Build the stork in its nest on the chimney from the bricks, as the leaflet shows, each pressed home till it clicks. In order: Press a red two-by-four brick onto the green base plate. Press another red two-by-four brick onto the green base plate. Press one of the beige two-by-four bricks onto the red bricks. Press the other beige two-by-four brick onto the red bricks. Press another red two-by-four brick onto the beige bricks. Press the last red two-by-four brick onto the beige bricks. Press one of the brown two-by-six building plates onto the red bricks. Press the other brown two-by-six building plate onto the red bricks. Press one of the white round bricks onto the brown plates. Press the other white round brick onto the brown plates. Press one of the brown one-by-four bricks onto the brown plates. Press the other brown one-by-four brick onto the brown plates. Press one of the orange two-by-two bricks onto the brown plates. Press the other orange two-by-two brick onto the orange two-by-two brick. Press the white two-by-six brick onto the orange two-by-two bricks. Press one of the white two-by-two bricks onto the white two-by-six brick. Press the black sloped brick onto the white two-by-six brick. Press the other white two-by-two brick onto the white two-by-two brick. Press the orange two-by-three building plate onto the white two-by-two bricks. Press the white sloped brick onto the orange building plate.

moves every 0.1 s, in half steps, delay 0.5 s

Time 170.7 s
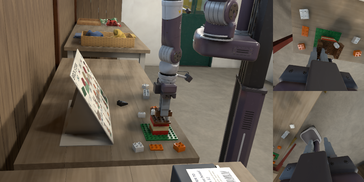C520 R564551663500600500555500583037e590438630 L533603474500600500485500599014e533478474

hold
hold
hold
hold
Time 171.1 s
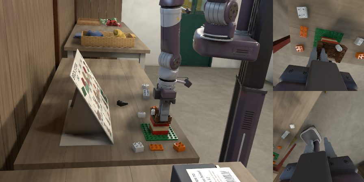C520 R564551663500600500555500583037e590438630 L533608474500600500485500599014e532481473

L500502500
L498502500
hold
L498506500
L500512500
L502518500
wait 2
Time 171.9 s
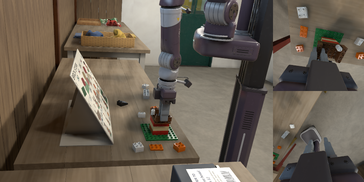C520 R564551663500600500555500583037e590438630 L532608474500600500485500599014e532481473

L502508500
L502504500
L502502500
hold
